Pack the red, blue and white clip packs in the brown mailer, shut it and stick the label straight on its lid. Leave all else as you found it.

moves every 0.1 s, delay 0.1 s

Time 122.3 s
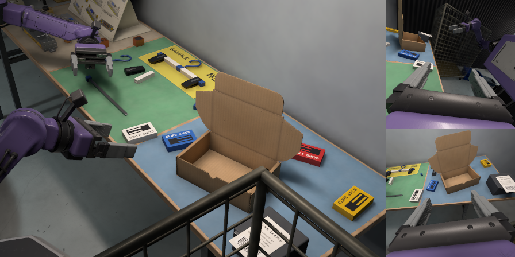C537 R461654442570550552563493422094e375657351 L424673548525507403405482474094e329651615

hold
R500498500 L500498500
R500493500e500494500 L500494500e500494500
R500486500e500486500 L500486500e500486500
R500479500e500478500 L500479500e500477500
R500473500e500474500 L500472500e499476500
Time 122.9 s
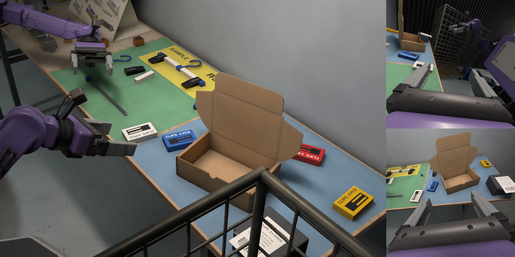C537 R461652442570550552563493422094e375655351 L424671548525507403405482474094e329650615

R500467500e502471500 L500467500e498476500
R500468500e501470500 L500468500e498474500
R500469500e501470500 L499469500e499472500
R500472500e499472500 L499472500e500471500
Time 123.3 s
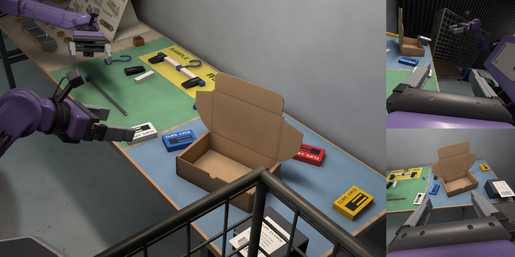C537 R461643442570550552563493422094e375646351 L424662548525507404405483474094e328642615

R500471500e500472500 L499471500e500472500
R500470500e500471500 L500470500e500472500
R500471500e499471500 L500471500e500471500
R500471500e500471500 L500471500e500471500
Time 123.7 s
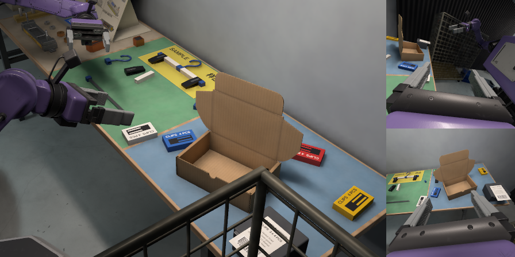C537 R461631442570550552563493422094e375636351 L424651548525507403405483474094e328632615

R500472500e499472500 L500472500e500471500
R500471500e500472500 L500471500e500471500
R500472500e499472500 L500472500e500471500
R500475500e498473500 L500475500e501469500
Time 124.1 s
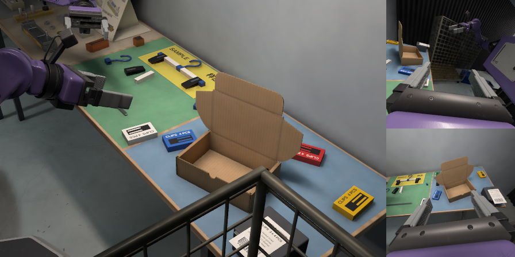C537 R461621442570550552563493422094e375626351 L424641548525507403405482474094e328622615

R499481500e497476500 L500481500e502470501
R500488500 L500488500e502479500
R500495500
hold
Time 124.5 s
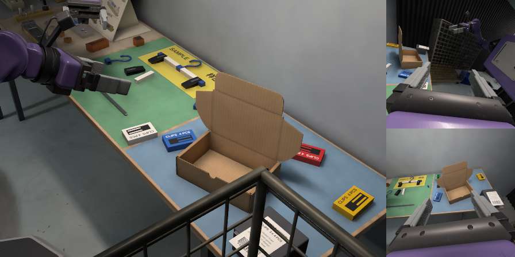C537 R461614442570550552563493422094e375617351 L424634548525507403405483474094e329612615

hold
hold
hold
L503502497501498501490
L508506494502495503500
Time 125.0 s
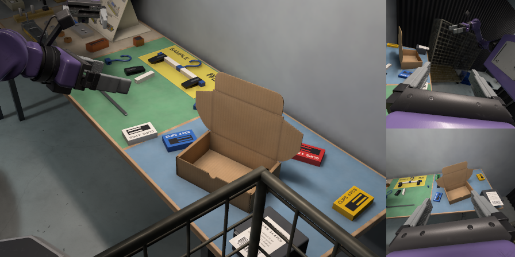C537 R461614442570550552563493422094e374617351 L424633548525507403405483474094e329612615

L516513488504490506500
L523518483506486508500
L529521480508483510500e519475501
L532523479509481511500
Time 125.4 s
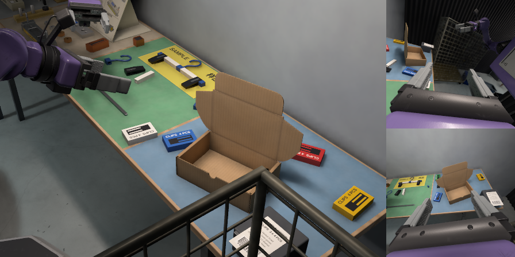C537 R461614442570550552563493422094e374617351 L427636546531511406408479467084e331608616

L533525479509480511500
L532526478509480511500
L531526478509480511500
L531525479509480511500
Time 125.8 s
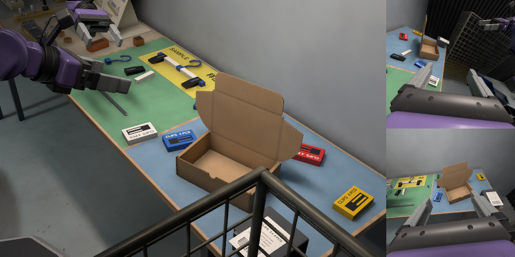C537 R461614442570550552563493422094e375617351 L437644539548524416420473446084e340599615

L531525479509480511500
L531525480509480511500
L530525479509480512500
L529525480509480512500
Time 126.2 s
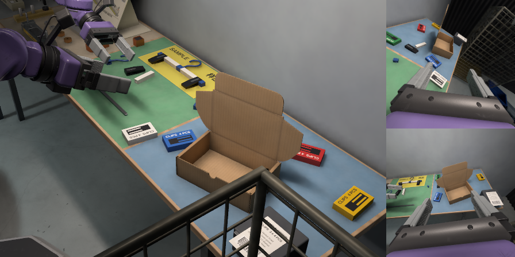C537 R461614442570550552563493422094e375617351 L450654531563542434441470425084e355594613

L529524479509480511500
L529524480509480511500
L529524480509480511500e557488461
L528524480509480511500e556485453
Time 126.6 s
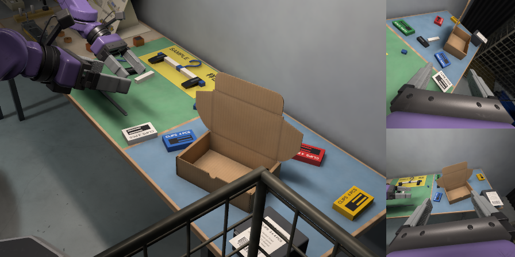C537 R461614442570550552563493422094e375617351 L460662524569557455464472411084e373593605

L527524479509480511500e553486447
L527524480509480511500e549489442
L527523480509480511500
L527523480508480511500
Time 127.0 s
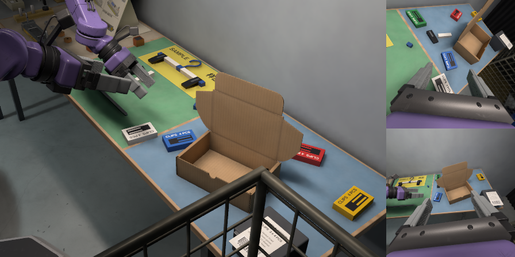C537 R461614442570550552563493422094e375617351 L469671518568569477489479403084e391588589

L526523480508480511500
L526522480509481510500
L524522480509481510500
L522520481508483510500
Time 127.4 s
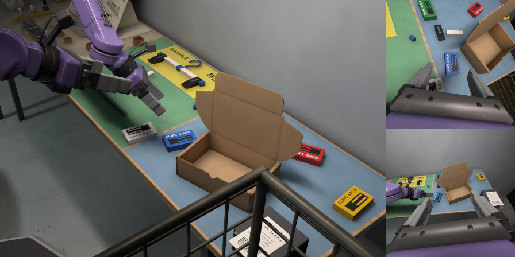C537 R461614442570550552563493422094e375617351 L478679511561579500514489402084e404589568

L517516485506486508500
L512511489504490506500
hold
L503502498
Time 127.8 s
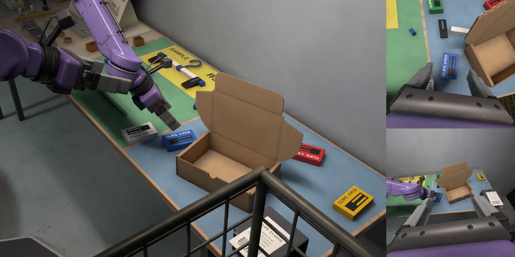C537 R461614442570550552563493422094e375617351 L485685506552584515531498405084e409596551

hold
hold
hold
L502506501500500500497
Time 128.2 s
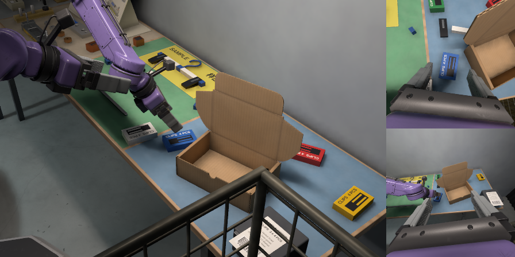C537 R461614442570550552563493422094e375617351 L486686505550585518534500406084e410597549

L505514502500500500496
L509526503
L513533504500500500497
L513534504
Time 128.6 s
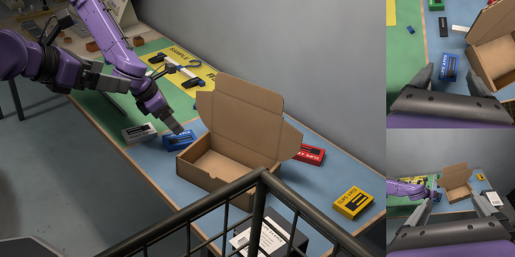C537 R461614442570550552563493422094e375617351 L487690506550585518534500406080e410600548

L511531505500500500497
L509525504
L506519503500500499497
L505514502
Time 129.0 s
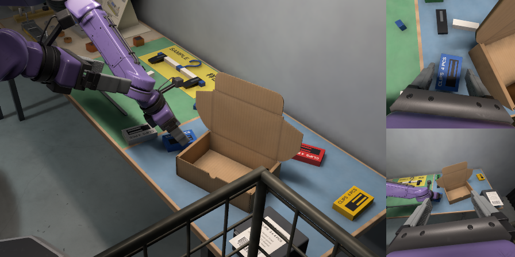C537 R461614442570550552563493422094e375617351 L491701507549585518534500406074e411610545

L504510501500500499497
L502506501500500500500
L501502500500500500497
hold
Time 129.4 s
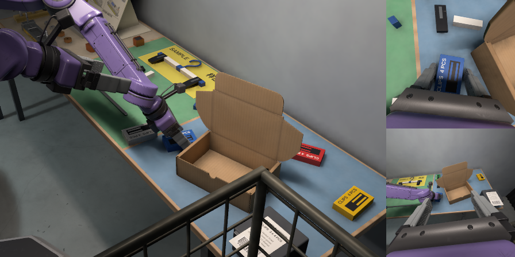C537 R461614442570550552563493422094e375617351 L493705508550585518534500406068e410614543

L500500500500500500497
hold
L500500500500500500497
hold
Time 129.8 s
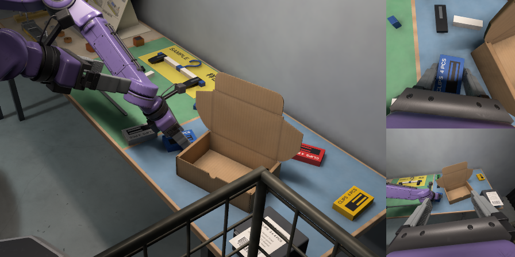C537 R461614442570550552563493422094e375617351 L493705508550585518534500406062e410614543

L499500500500500500497
hold
hold
hold
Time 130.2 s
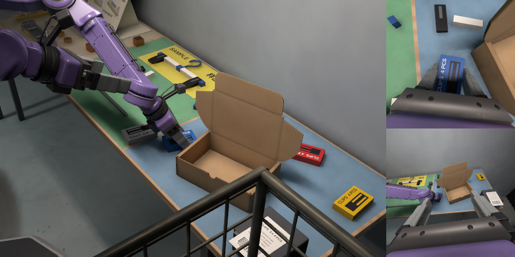C537 R461614442570550552563493422094e375617351 L493705508550585518534500406057e410614543

L499495500
L496490499
L491479497
L485470494
L479461492
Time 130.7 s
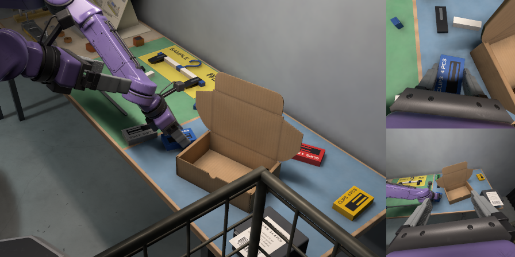C537 R461614442570550552563493422094e375617351 L492702507550585518534500406057e411611545

L476456492
L479449493
L484444495
L491440497e490457508
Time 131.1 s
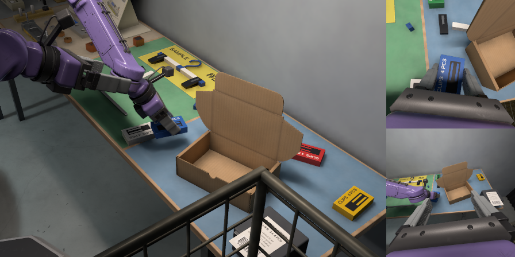C537 R461614442570550552563493422094e375617351 L484688504550585518534500406057e410598549

L496441499
L499451500
L500465500
L500481500
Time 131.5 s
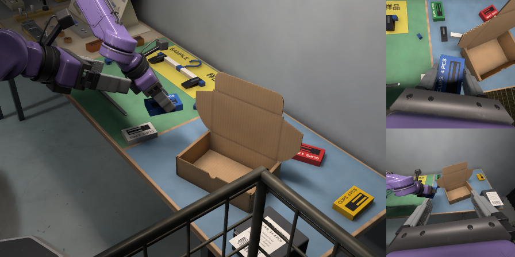C537 R461614442570550552563493422094e375617351 L482669504550585518534500406057e406585552

hold
hold
hold
B500500499
B497500492
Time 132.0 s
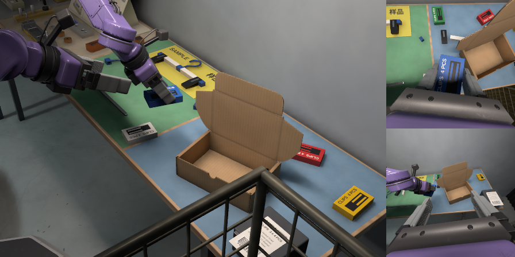C537 R461614442570550552563493422094e375617351 L482664504550585518534500406057e405583552

B491500477
R499499499 L499499499 B485501459
R496498497 B479501444
R495498496 L497497496 B475502433
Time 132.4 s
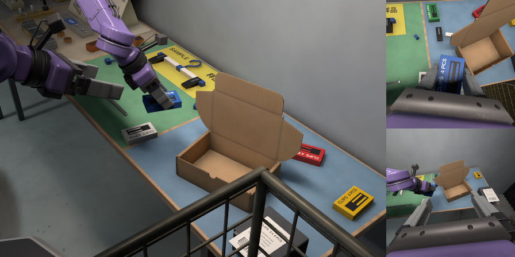C537 R456614435572550548558493419094e365617349 L481665495550585515529500404057e406583548

B472502427
B471502424
R500500501 B472502428
R500500501 L500500501 B474502433
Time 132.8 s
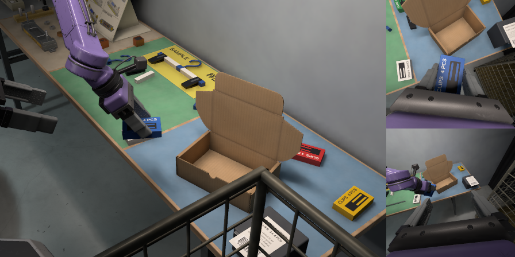C537 R433614409580550533541493409094e327617344 L470664464553585505509500400057e408583530

B479501443
B484501458
L502501502 B490500474
R504501502 B497500489
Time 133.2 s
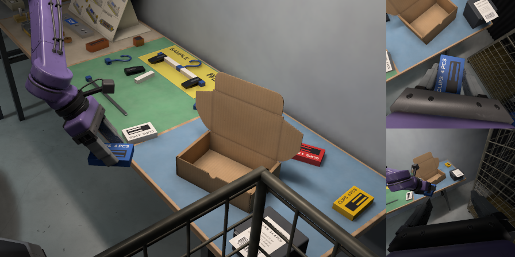C537 R412614394585549520527493404094e296618346 L457663442553585497494500400057e406583516

R504500503 L503501503 B507500498
B519500501
R504501500 B532500500
B543500500
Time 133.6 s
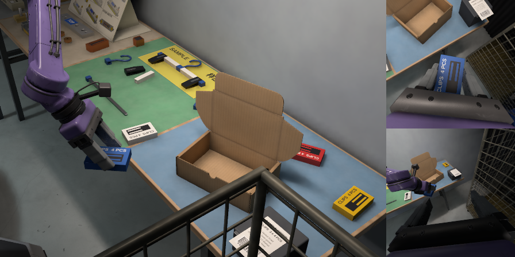C537 R411613391585549517524493403094e296617346 L457663438553585495491500400057e409583514

B553500500
B560500501
B566500501
B570500502
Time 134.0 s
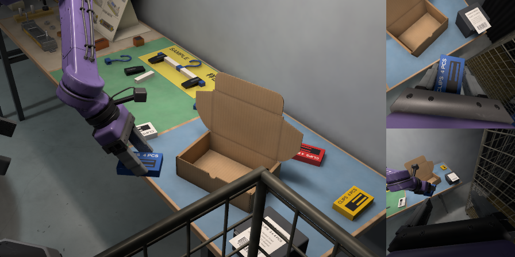C537 R431614386585550518524493403094e315617341 L477664433553585495491500400057e428583510

B571500502
B570500502
B566500502
L499499501 B561500502
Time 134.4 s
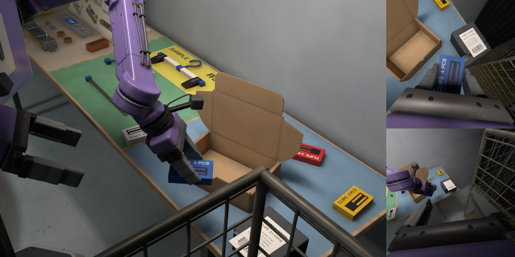C537 R460614380585550518525493403094e343617335 L505664428553585496492500400057e455583504

B552500501
B543500501
B531500501
B519500501
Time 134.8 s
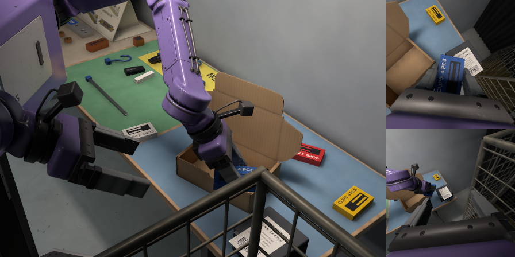C537 R482614376585550518525493403094e365617330 L527664424553585496492500400057e477583500

hold
hold
hold
hold
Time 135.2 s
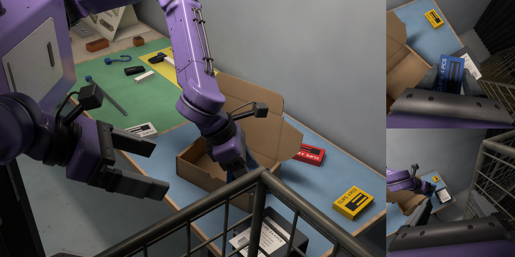C537 R486614375585550518525493403094e370617329 L532664423553585496492500400057e481583499

hold
L501503505500497500500
L498504511500494500500
L494507523500489500500
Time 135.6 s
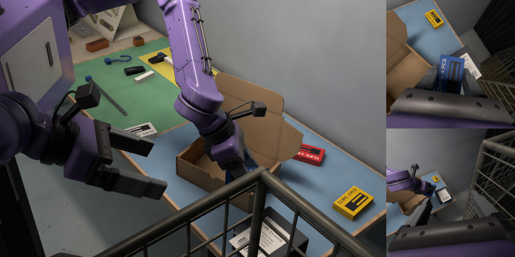C537 R486614375585550518525493403094e370617329 L531664423553585496493500400057e481583499

L491510532500484500500
L490513539500480500500
L490515542500478500500
L490515543500478500500
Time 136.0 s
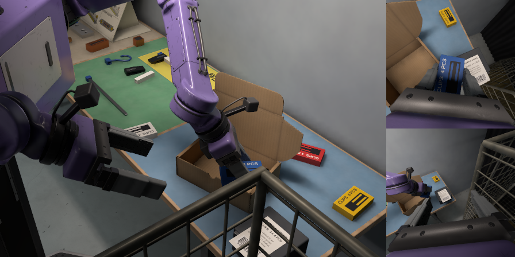C537 R486614375585550518525493403094e370617329 L529667431553585503506500400057e482581502

L489515543500478500500
L489515543501477501500
L489515543501477501500
L489516544501477501500
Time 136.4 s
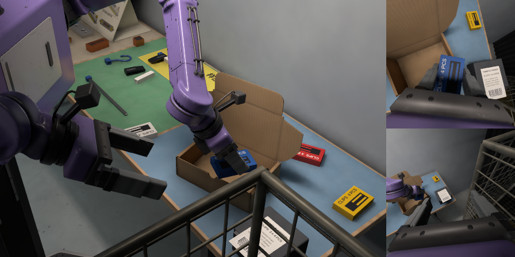C537 R486614375585550518525493403094e370617329 L526672445551585516532499405057e482581506

L488516543500477500500
L488515543500477500500
L488515543500478500500
L488514542500478500500
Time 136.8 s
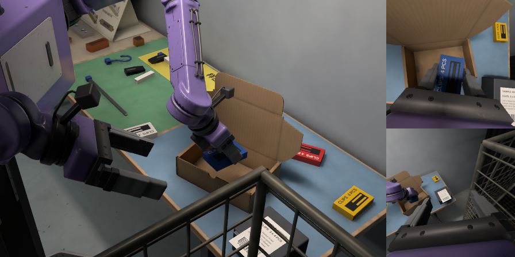C537 R486614375585550518525493403094e370617329 L521678462543585531559500419057e483582511

L489514539501480500500e502503514
L491511531501483500500e501502510
L493508522501488501500
L496504511
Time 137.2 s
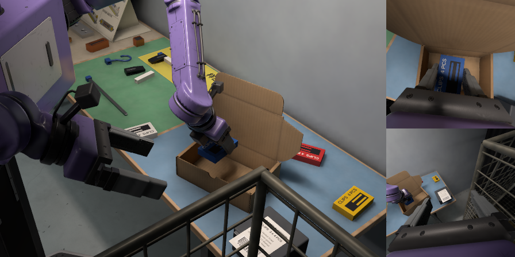C537 R486614375585550518525493403094e370617329 L517683475534585541577500436057e484583516

hold
L500500501
hold
hold
L501506502
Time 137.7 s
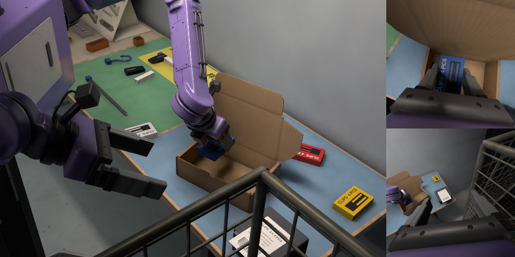C537 R486614375585550518525493403094e370617329 L516684478531585543580501440057e484583518

L502514504
L504526506
L505533507
L504536506
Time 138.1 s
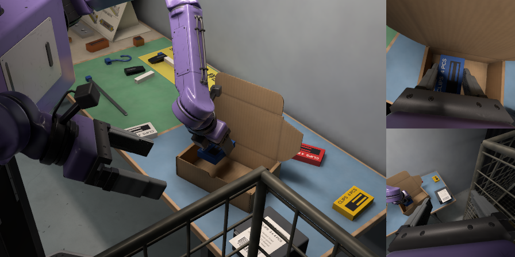C537 R486614375585550518525493403094e370617329 L517689479531585543580501440057e485586517

L502535503
L501531501
L500525500
L500517500
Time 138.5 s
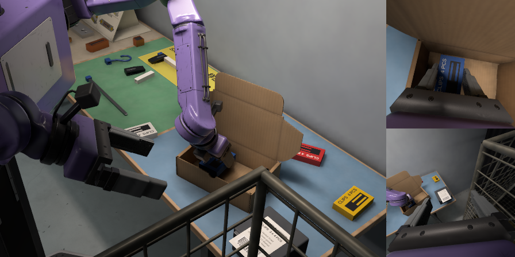C537 R486614375585550518525493403094e370617329 L518701481531585543580501440057e487594515

L500511500
L500505500
L499502500499500500511
L499501500
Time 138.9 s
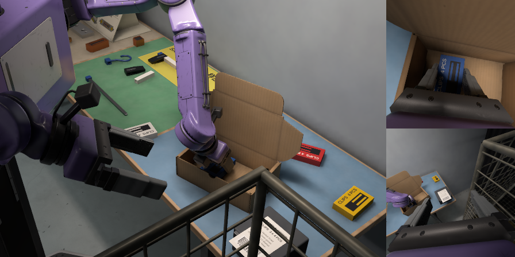C537 R486614375585550518525493403094e370617329 L518704481531585543580501440058e488598514

hold
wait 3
L500496500
L500490500
L500480499
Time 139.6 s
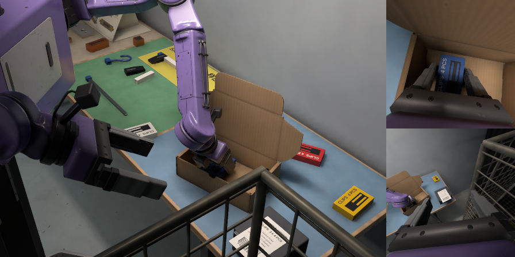C537 R486614375585550518525493403094e370617329 L518704481531585542580500440068e488598515

L499469499
L497458497
L496451495500501500516
L495445492501503500500
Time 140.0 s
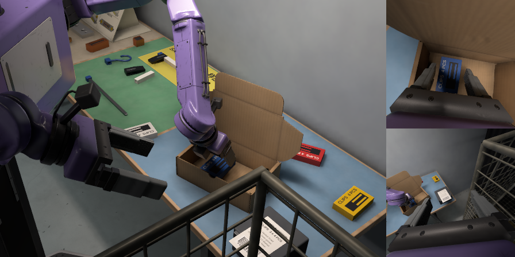C537 R486614375585550518525493403094e370617329 L518695480531585542580500440068e487591517

L496440489501506500500e486460507
L498436488501511500500e482457509
L501433487500515500500e479457513
L506432489500518500500
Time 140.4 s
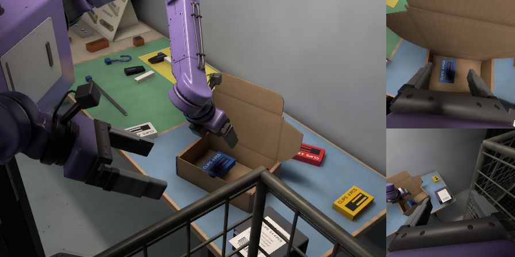C537 R486614375585550518525493403094e370617329 L516676477534585540576500435084e482578520

L510432492500519501500
L516433497500520501500
L523436501500520501500
L532441508500520500500
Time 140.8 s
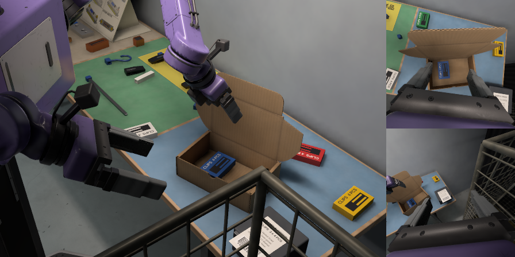C537 R486614375585550518525493403094e370617329 L518655474541585533562500422084e474566527

L540449514500519500500
L548462522500520500500
L554477527500520501500
L557494531500520500500
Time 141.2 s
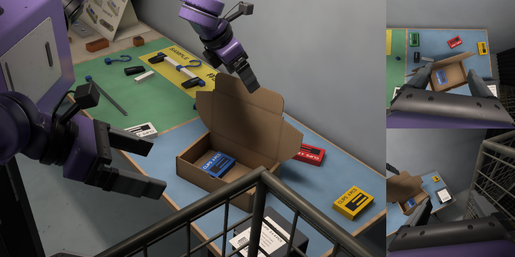C537 R486614375585550519525493403094e370617329 L529635476547586522542500409084e469562538

L558508532500520500500
L556522531500520500500
L553532528500520500500
L548543524500520500500
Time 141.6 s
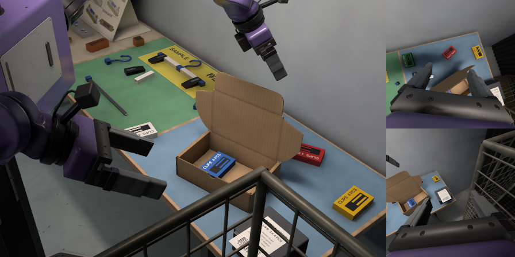C537 R486614375585550518525493403094e370617329 L548633487550586510519500402084e471569546

L543550521500520500500
L538556516500520500500
L533560512500520500500
L527564506499520499500
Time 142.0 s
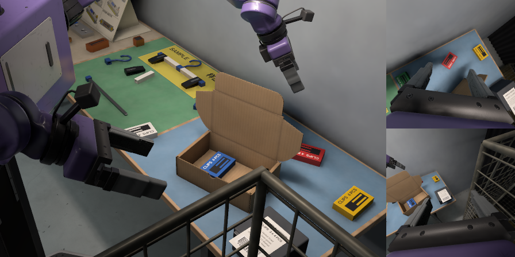C537 R486614375585550518525493403094e370617329 L565647495550587498496501400084e476581549

L521567502499520499500
L515568497499519500500
L511564493500518500500
L506552492500514500500
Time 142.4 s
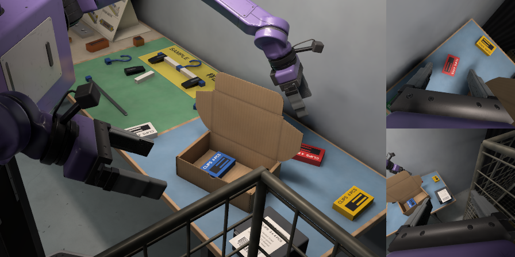C537 R486614375585550518525493403094e370617329 L575671498548587485470500405084e481595548

L503538492500510500500
L500521494499506500500
hold
L499503499
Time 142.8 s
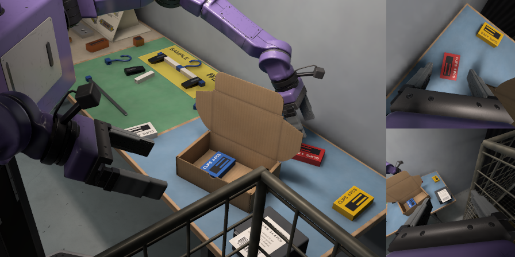C537 R486614375585550518525493403094e370617329 L576685496545587479458500409084e484605544

hold
hold
L500500500
hold
L501503499500500500497
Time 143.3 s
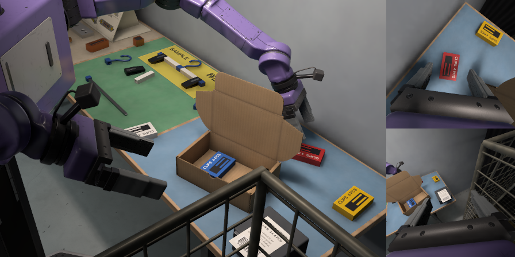C537 R486614375585550518525493403094e370617329 L576687495545587478456500410084e484606545

L503510498
L506520496
L510530495500500500497
L511534494
